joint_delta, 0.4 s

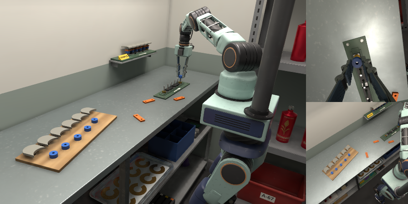R joints 39 69 -27 44 26 71 32, 483 -512 78, 0 0 -100, -100 0 0, 26. Torso joints 419. Base. Camera -156 963 531, 46 -80 -38, -86 -51 6

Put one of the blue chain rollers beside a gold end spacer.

R501508502499501493500491 B500500500
